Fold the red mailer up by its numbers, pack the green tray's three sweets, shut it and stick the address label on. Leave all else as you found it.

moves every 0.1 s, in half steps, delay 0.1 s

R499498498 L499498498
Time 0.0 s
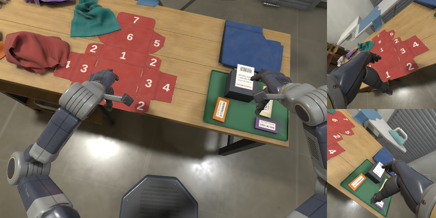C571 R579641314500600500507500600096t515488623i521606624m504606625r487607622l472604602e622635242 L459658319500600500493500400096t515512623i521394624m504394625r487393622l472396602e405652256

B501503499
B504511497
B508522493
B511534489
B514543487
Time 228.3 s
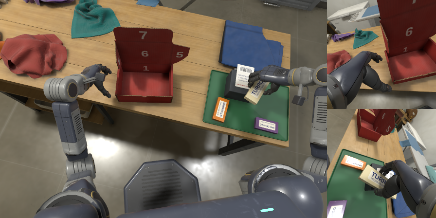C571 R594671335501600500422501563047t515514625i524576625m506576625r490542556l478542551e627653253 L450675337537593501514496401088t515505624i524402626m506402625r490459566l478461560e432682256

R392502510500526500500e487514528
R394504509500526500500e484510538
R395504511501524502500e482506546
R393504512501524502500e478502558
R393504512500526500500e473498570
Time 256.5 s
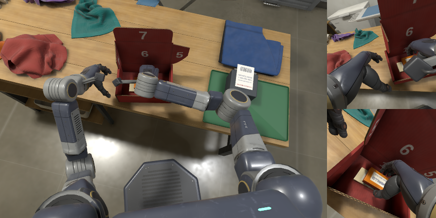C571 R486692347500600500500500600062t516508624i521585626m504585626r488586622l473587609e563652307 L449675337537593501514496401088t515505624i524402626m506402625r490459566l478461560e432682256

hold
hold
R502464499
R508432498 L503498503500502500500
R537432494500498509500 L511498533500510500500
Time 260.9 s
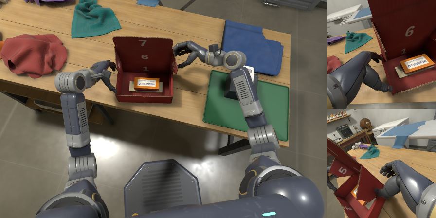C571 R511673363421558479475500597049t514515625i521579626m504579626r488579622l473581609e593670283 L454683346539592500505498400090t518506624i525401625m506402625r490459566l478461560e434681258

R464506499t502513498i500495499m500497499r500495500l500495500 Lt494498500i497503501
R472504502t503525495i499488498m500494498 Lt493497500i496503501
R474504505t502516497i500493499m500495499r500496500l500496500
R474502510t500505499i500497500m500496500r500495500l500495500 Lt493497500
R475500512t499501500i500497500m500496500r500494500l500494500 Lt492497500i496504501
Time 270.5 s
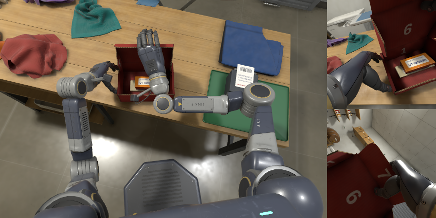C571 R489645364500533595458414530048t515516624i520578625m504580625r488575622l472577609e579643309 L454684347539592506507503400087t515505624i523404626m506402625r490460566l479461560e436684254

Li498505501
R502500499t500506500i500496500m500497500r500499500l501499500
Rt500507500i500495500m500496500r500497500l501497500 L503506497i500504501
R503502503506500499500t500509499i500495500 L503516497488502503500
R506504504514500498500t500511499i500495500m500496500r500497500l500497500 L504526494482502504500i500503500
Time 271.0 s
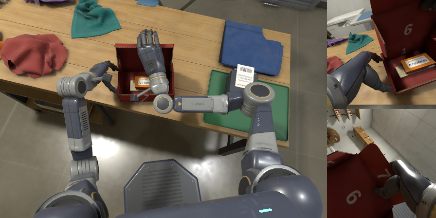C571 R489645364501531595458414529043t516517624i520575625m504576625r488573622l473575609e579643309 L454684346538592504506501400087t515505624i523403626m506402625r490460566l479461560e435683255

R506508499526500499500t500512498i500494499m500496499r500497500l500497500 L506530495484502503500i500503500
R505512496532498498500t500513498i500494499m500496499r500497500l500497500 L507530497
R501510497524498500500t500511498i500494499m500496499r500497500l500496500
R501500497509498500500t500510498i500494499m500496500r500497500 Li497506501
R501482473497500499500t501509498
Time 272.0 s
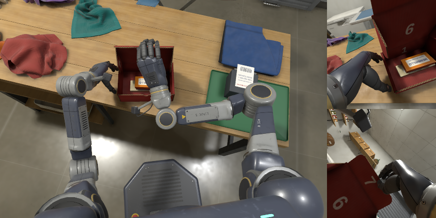C571 R490631347501526597454414523003t516543620i520559623m504563623r488563622l472564609e579641309 L454684346538593503507501400088t515505624i524402626m506402625r490460566l479461560e435683255

R500456487488498497500t501506498i500495500m500496500r500503500l500503500e497478508 Li496506501
R499478494t498485505i501508503m500503502
hold
R501500502500500500500
hold
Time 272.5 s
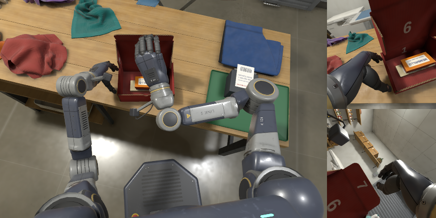C571 R490626345500530596453416526020t515530624i521565625m504565625r488566622l472568609e578638311 L454684346538593503507501400088t515505624i524402626m506402625r490460566l479461560e435683255

L501500502500500500500i496505501
hold
hold
Li501498499
R501496493 Li501496499
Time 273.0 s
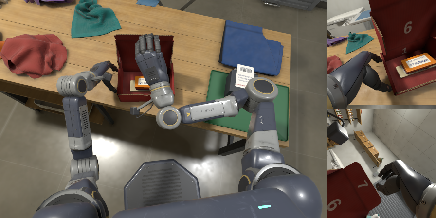C571 R490627346500530595453416526021t515529624i521565625m504565625r488566622l472568609e579638311 L454685347538592504507501400086t515505624i520406626m506402625r490460566l479461560e436683255

Li502496499
L508490498496498500500i503497499
L516476497489496501500
L516484497492498502500i502499500
L510506498496500502500
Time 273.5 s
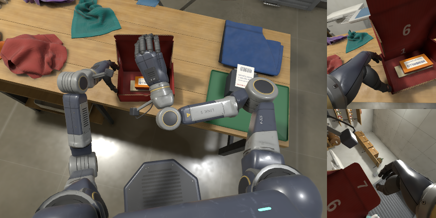C571 R490627346500530595453416526021t515529624i521565625m504565625r488566622l472568609e578638311 L456682346537593500508496400088t515505624i524401625m506402625r490460566l479461560e435681259

L505522497
L501526497i500501500
L501528497
hold
Li498501501
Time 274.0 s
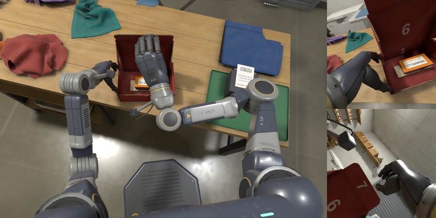C571 R490626345500530596453416526021t515529624i521565625m504565625r488566622l472568609e578638311 L456683346537593501508498400089t516506624i526401625m506402625r490460566l479461560e435682257

L505526497i497501501
Ri500499500m500499500r500499500l500499500 Lt498498500
R505492526497498499500 L505528497
R514480564492496497500 L505532497i497500500
R521472585489496496500e545462497 L505534497i496500500
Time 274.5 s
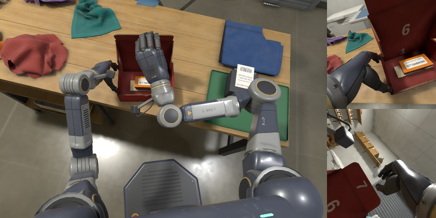C571 R491625352499532595452417528021t515529624i521565625m504564625r488565622l472567609e582636310 L456683346538593502508499400089t516506624i525402626m506402625r490460566l479461560e435682257

R522472587489494496500 L505538497t497497501
R515496561492496497500 Lt497496501
R507530525496498500500 Li496499499
R501544493 L505540496t497495501
R498538472m500501500r500501500l500501500e502522495 Li495499499
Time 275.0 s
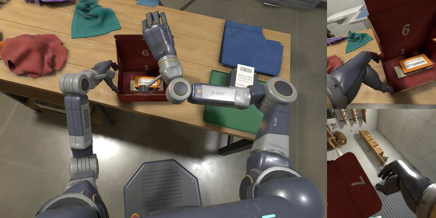C571 R494627363497537593449420531019t514530624i521564625m504564625r488565622l472567609e588635309 L456683346538593502508499400089t516507624i525402625m506402625r490460566l479461560e435682257

R497536464e498518496 Lt496495501
R496542467t502495501i500502500m500502500l500502500 Lt496495501
R493546475497500499500t504492501i500503500m500502500r500502500l500502500 Lt496495500
R491548484496500500500i500501500m500501500r500501500l500501500 Lt496495500
R489544494493500499500t506487501i500504500m500504500r500504500l500504500
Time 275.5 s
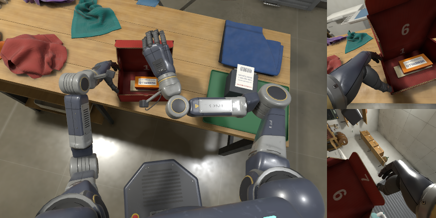C571 R494636354497538592449420532022t512530623i521567625m504567625r488567622l472569609e587641307 L456683346538593501508498400089t516506624i524401625m506402625r490460566l479461560e435682258

R487538501488500499500t506490501i500501500m500501500r500501500l500501500 Lt496494501i495501501
R488532503487500500500t505486501i500506500m500506500r500506500l500506500e490504502
R489526505485500500500t504490501i500502500m500502500r500502500l500502500e491498504
R490522507480500500500t504486500i500507500m500507500r500507500l500507500
R488518508478500499500t504490500i500502500m500502500r500502500l500502500 Lt495494501i495501500
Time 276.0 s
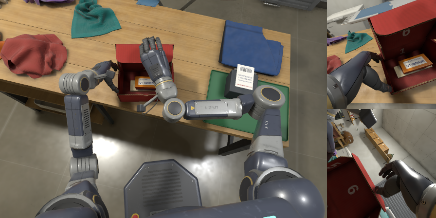C571 R492643353498549587449425542039t515518624i521572625m504572625r488573622l472575609e585642307 L456683346538593501508498400089t516505624i524401626m506402625r490460566l479461560e435682257

R488514508475500498500t504487499i500507500m500506500r500507500l500507500
R489512509471500500500t504491500i500503500m500503500r500503500l500503500
R490510511467500500500t504488500i500507500m500507500r500507500l500506500
R489508509467500500500e487482510 Lt495493500i495501500
R492508510467500500500t503490500i500506500m500506500r500506500l501504500e487478510
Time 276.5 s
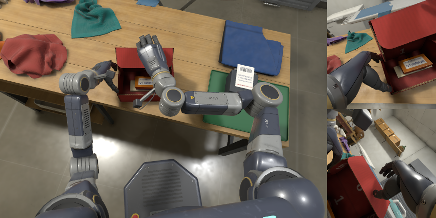C571 R489646354498573569448441562062t517504624i521581626m504581625r487582622l472583610e581639309 L456683346538593501508498400089t515505624i524401626m506402625r490460566l479461560e435682257

R492510512465500501500i500504500m500504500r500504500l501505500e489480509
R491510513462500500500t501494499i500505500m500505500r500505500l501505500 Li495502500
R491510513462500500500i500504500m500504500r500504500l501502500
R492510510464498499500t500498500m500503500r500503500l500502499
R493512508464498499500t499500501 Lt495492501
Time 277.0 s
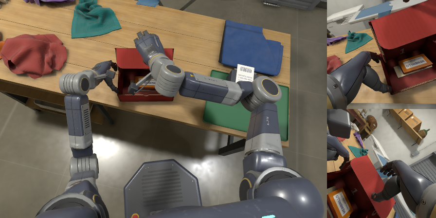C571 R487649355499590543448463577074t517498623i521587626m504587625r487588622l473588609e577635312 L456683346538593502508499400089t515506624i524401625m506402625r490460566l479461560e435682257

R494516507462500500500t498504501i500499500m500499500
R495516504463500502500t499511501i500496500m500497500l499502499e485490505
R497516503463500502500t500518501i499492500m500495500e486490504 Lt495491502
R497518503462500500500t502526499i499488499m500494499r500494500l499497499e482494504
R497520503464500499500t501520499i500490499e478498504
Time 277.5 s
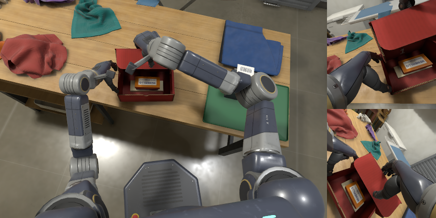C571 R486652354499600509448492585056t515512625i520583625m504583625r487587622l473586610e572632313 L456683346538593501508498400089t515505624i524401625m506402625r490460566l479461560e435682257

R497522503464500499500i500490499m500494499r500491500l499494499e478498504 Li495503500
R495526498471500498500t500506499i501491500m500493500r500488500l500491500e481502502 Lt495491501
R495526494482500499500t499501499i501494500l500491500e491508500
R494530483504500498500t499500500i501498501m500498501e505518496
R492534473524500500500t498500500e518526492
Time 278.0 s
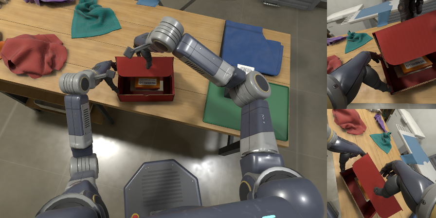C571 R485657351500600490448508585045t517515624i521575625m504575625r487572622l472574609e569633313 L456683346538593501508498400089t515505625i524401625m506402625r490460566l479461560e435682258

R490534469535500499500t498501500i500501500
R488534470538500500500t499502500i500501500m500501500 Lt495490500i495503501
R488532475539500499500t500502500
R490532478540500501500 Li496504501
R492532482538500502500t501503500 L502540499
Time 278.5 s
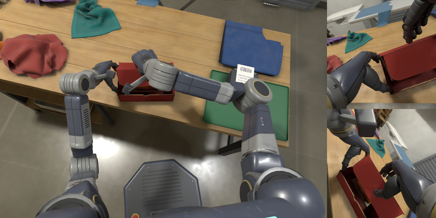C571 R484664344500597524448479583051t514510624i521576625m504576625r487572622l472573609e573640311 L456683346538593501508498400089t515505624i523400625m506402625r490460566l479461560e435682257

R490532483538500502500e507524490
R490534487538498500500t502503500i500501500m500502500r500502500l500502501 Li496505501
R491534491536498501500t502500500i500506500m500506500r500508500l500507501
R493526494525498502500t502498500i500510500m500510500r500513500l500514500 Li496505501
R496516500514500502500i500509500m500509500r500513500l501511499 Lt496490502
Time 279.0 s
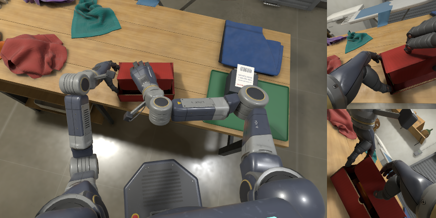C571 R482671341499586552448455573061t514506624i521582625m504582625r487579622l472582610e574647308 L456683346538593501508498400089t515505624i523401625m506402625r490460566l479461560e435682257

R497510503507500501500l501506499 Li496506501
R497506503l500503499
hold
Rt501503501
Lt496489501i496506501
Rt501504501 L501540497493500494500
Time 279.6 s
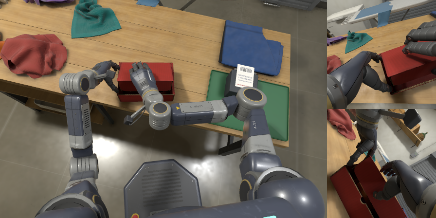C571 R482671340499584554448454572068t515504624i521587625m504587625r487587622l472589609e574648308 L456683346538593501508498400089t515505624i524401625m506402625r490460566l479461560e435682257

L499542498493500485500
Rt501505500 L497542499494498478500
Rt501504500i500501500m500501500r500501500l501499501 L497544497495498474500t495489501
R497508508496498502500 L497544497495500474500
R496516511489500501500l501500500 L499542498494500478500
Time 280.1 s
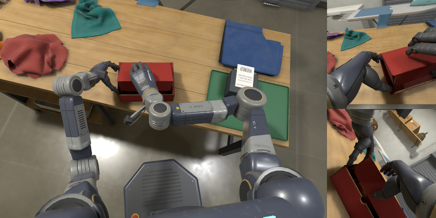C571 R482672340499585553448454572068t515504624i521587625m504588625r487588622l473589609e574648308 L455683346554584502507497400089t516505624i525401625m506402625r490460566l479461560e436683255

R497520512485500500500t501505500l499502499 L502540499493500485500i494507501
R498522514485500500500t501504501i500502500m500502500r500502500l499503499 Lt493489501
R498520510483500501500e503498501 L506538499494498501500
R497518503481500502500t501505501i500502500m500502500r500502500l500502499e501496502 Li493507501
R497512499477500502500t501503501i500503500m500503500r500503500l500503499
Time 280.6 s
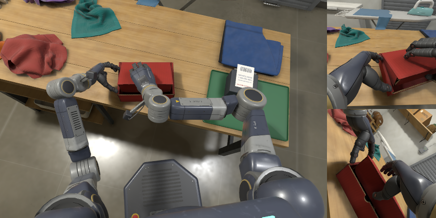C571 R482677341500592539448466579072t515502625i521589625m504590625r487590622l472591608e574647308 L455684346562578502506497400088t516505624i526402625m506402625r490460566l479461560e436684254

R496508491474498501500l500502499 Lt493489501i492507501
R496508486470498501500t501500500i500504500m500504500r500504500l500503499
R494510483467498500500t499500500i501503500l500503499 Lt492489501i491507500
R494514477469498499500t499494499i502505500m500505500r500505500l500504498
R496522473478500499500t499496499i502502500m500502500r500502500l500501500
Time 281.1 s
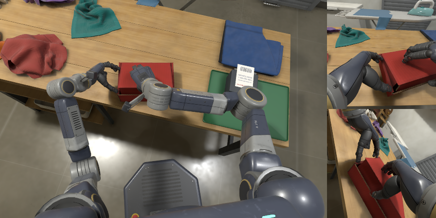C571 R481679336500599511448490585081t516501625i520598625m503596625r487595622l472596606e572647308 L455684346562578502506497400088t516505624i525402625m506402625r490460566l479461560e436684254

R498532477485500500500t499495499i502503500m501503500r500503500l500502499e500510496 Li491506501
R498538486491500500500t499497500i501501500
R498528496496500500500i500499500l500502499 Li490506501
R500518500
Ri499499500
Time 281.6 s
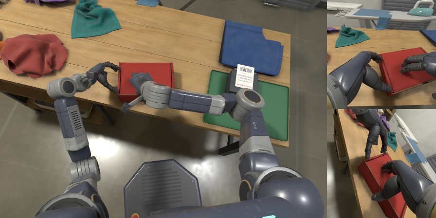C571 R481684332499600505448495585089t515496624i522599625m503600624r487598622l472598605e572650307 L455684346562578502506497400088t515505625i523401625m506402625r490460566l479461560e436684254

Rm501499502
Rm501498502 Lt492490501i493507501
Rm502498503
R501514502 L505536497i494508501
R514486502m502498503 L503524497
R535450504492502497500 L497504495t492491500
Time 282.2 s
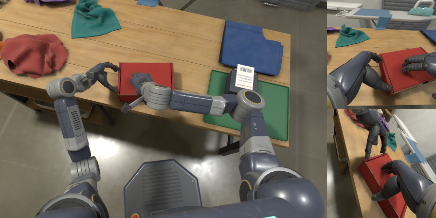C571 R482683332499600505448495585089t515496624i521599625m505600626r487598622l472599605e573649307 L455684346562578501506497400086t513503625i522401625m506402625r490460566l479461560e436684254

R565438507488508497500m500498500e541472503 L492486493495500503500
R593458506481516498500t500502500i500496501m499503499l500501499e562482491 L493468490497500503500t502502500i496506501
R610478504478520499500t500510500i500488500m499495498r500491500l500494502e573498477 L496464486501502506500t506508500i501498500
R613488505478520499500t500512500i500487500m499491499r500489500l500498501e572504469 L498474486501506511500t507508499i504494499
R612492508479522498500t500511500i500489500m500489499r500490499e568504466 L498482486500508513500i505494499
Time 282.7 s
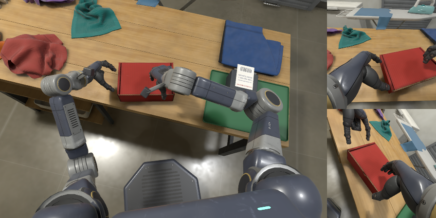C571 R506673334500599488461510591072t515504625i521588625m504594625r487591622l472595606e590647304 L453678344558581498505495400084t513502625i519406626m506402625r490460566l479461560e434682257

R611494511479522498500t500511500i500487500m500488500r500489499l500495502e565504464 L498486486500508515500i505496499
R612494510479520497500t500511500i500488500m500488500r500488500l500485503e559504462 L499490483502508514500
R612494508479520497500t500510500i500488500m500488500r500488500l500481502e555500461 L501492482501508513500t500501500
R612494508478522499500t500509500i500495500m500488500r500488500l500486501e550498461 L502492481500510513500
R612494508478522499500t500509500i500495500m500489500r500495500l500488500e547496463 L502492479500510515500
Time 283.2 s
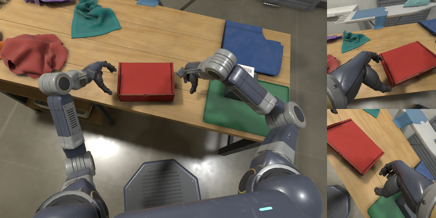C571 R536671336497595469480530593039t515519625i521571625m504575625r487573622l472577609e606647293 L452675339546588495497495400088t515505624i524402625m506402625r490460566l479461560e432680258

R612494508479520498500t500503499i500496499m500499499r500495500e541492466 L500492480502508514500
R612494508479520498500t500499500i500499500m500499500r500499500l501499500e540480468 L501494482500508515500
R612492508479520498500t500503499i500499500m500499500r500498500l501499500e546462470 L500496487501506511500
R612494508479520497500t502518496i500492498m500493499e548444471
R612494508479520497500t500503500i500498500m500497500r500499500l500498500e542446472
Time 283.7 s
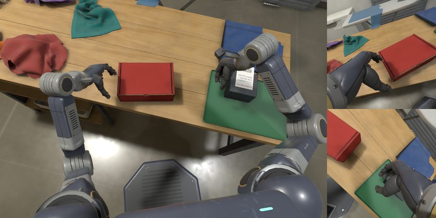C571 R567669338490587452498548588024t515528623i521566625m504568625r487569622l473571609e619640283 L452674336536593493492496400088t515505624i524402625m506402625r490460566l479461560e431680258

R612494508479522498500t501507498i500496499m500497499e532446479
R611494506479522498500t499493502i500504501m500501501e525454482
R611492506479520498500e514464491
R611494506479520498500i500503501e505470502
R612494508479520498500e499468512
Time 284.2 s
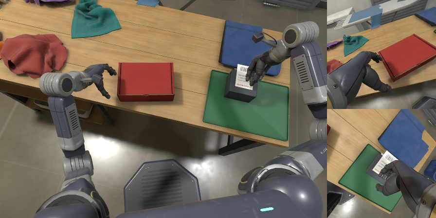C571 R597667341479576438515565575025t515527624i521567625m504568625r487568621l473570609e625628279 L452674336537593493492496400088t515505624i524402625m506402625r490460566l479461560e431680258

R604494507481520498500
R597494504483518497500
R572496502488512497500
R538498500492506497500
R513498499
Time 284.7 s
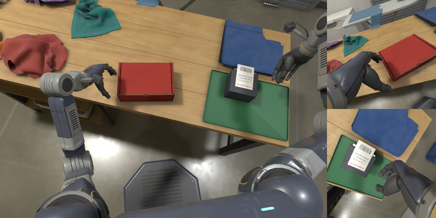C571 R619666342471567431525575562026t515527624i521567625m504568625r487568621l473570609e623622284 L452674336537593493492496400088t515505624i524402625m506402625r490460566l479461560e431680258

hold
hold
R497500499500502500500
R499500498
hold
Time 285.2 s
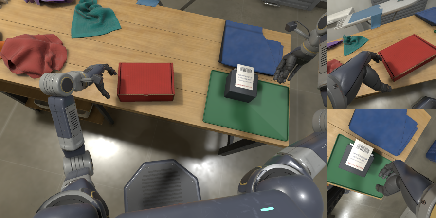C571 R619666343471567431526575561026t515527624i521567625m504568625r487568621l473570609e623622285 L452674336537593493492496400088t515505624i524402625m506402625r490460566l479461560e431680258

B505497507
B515491523
B527485541
B534481550
B533482548
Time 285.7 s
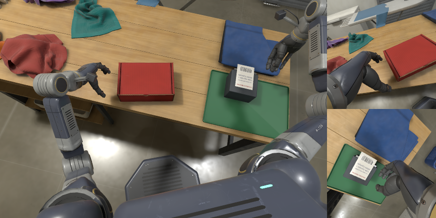C571 R609666363478567429519574564026t515527624i521567625m504568625r487568621l473570609e618622307 L444674339537593497503496400088t515505624i524402625m506402625r490460566l479461560e431680260

B524486536
L499494489 B511494517
hold
hold
hold
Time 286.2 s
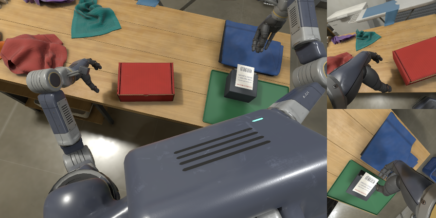C571 R602665375483567428515574565026t515527624i521567625m504568625r487568621l473570609e616622319 L439674341537593500509496400088t515505624i524402625m506402625r490460566l479461560e431680261

hold
hold
hold
hold
hold
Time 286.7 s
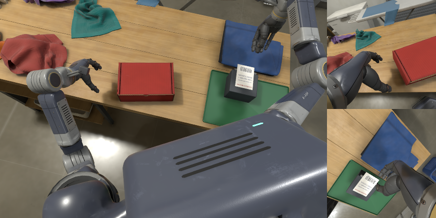C571 R602666376483567427515575565026t515527624i521567625m504568625r487568621l473570609e615622320 L439674342537593499509496401088t515505624i524402625m506402625r490460566l479461560e431680261

hold
R498498496
R497498495
R497498493
R497498495
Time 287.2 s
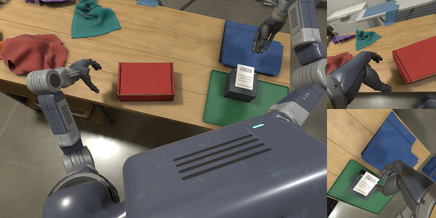C571 R602666376483567427515575565026t515527624i521567625m504568625r487568621l473570609e616623319 L439674342537593499509496401088t515505624i524402625m506402625r490460566l479461560e431680261

hold
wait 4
R497496497
hold
hold
hold
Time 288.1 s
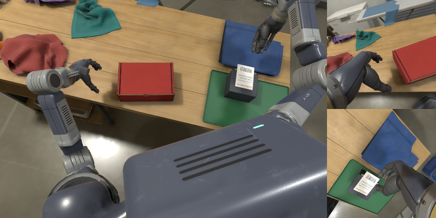C571 R601666376483567427515575565026t515527624i521567625m504568625r487568621l473570609e616623319 L439674342537593499509496401088t515505624i524402625m506402625r490460566l479461560e431680261

R497546493488498503500
R495588485478498506500
R493590475480498505500
R492564468490500502500
R492534464
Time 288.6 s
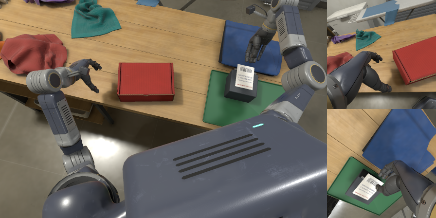C571 R600683371482556419512583555026t515527624i521567625m504568625r487568621l473570609e613632320 L439674342537593499509495401088t515505624i524402625m506402625r490460566l479461560e431680261

R493512466e521514475
R494504477e515504484
R495502489
hold
R498498496
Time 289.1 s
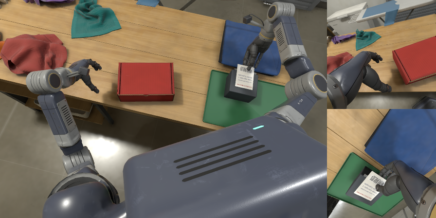C571 R599685366482556419512583555026t515527624i521567625m504568625r487568621l473570609e616634316 L439674342537593499509496401088t515505624i524402625m506402625r490460566l479461560e431680261

hold
hold
Rt500504500i500496500m500495500r500496500l500496500
Rt500505500i500495500r500495500l500495500
Rt500505500i500495500m500494500r500495500l500495500
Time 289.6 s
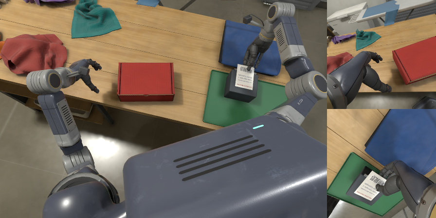C571 R599685366482556419512583555020t515529624i521564625m504564626r487565622l472567609e617634316 L439674342537593499509496401088t515505624i524402625m506402625r490460566l479461560e431680261

R499498498t500504500i500495500m500494500r500495500l500494500
Rt500504500i500495500m500494500r500495500l500494500
Rt500504500i500495500m500494500r500495500l500494500
Rt500504500i500495500m500494500r500495500l500494500
Rt500504500i500495500m500494500r500495500l500494500
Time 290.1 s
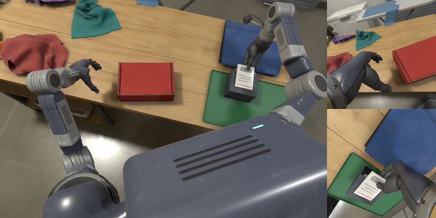C571 R599685366482556419512583555005t515536624i521557626m504555626r487557622l472558610e617634316 L439674342537593499509496401088t515505624i524402625m506402625r490460566l479461560e431680261

Rt500504500i500494500r500495500l500495500
Rt500504500i500495500r500495500
Rt500501499i500499499r500494500l500496500
Rt500506498i500497498m500498499r500494500l500496500
Rt501510496i499496497m500497498
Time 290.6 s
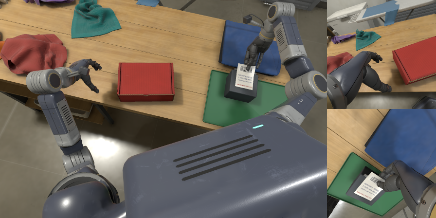C571 R599685366482556419512583555000t515538624i521552625m504551626r487549622l472551610e617634316 L439674342537593499509496401088t515505624i524402625m506402625r490460566l479461560e431680261

Rt501512496i499496498
hold
Rt501510497i500495499
R500496500t501506498i500497499
R499482498
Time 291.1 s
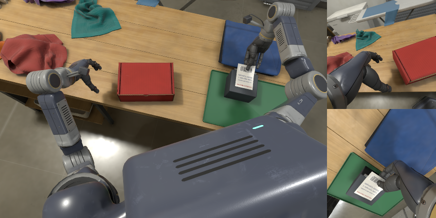C571 R599685366482556419512583555000t515539624i521552625m504551625r487547622l472549610e617634316 L439674342537593499509496401088t515505624i524402625m506402625r490460566l479461560e431680261

R499468498t501507498i500497499
R499456494t501508498i500496499e507472501
R497452488t500507498i500497499e513460499
R497454484t500506498e515460493
R496458482e513464494
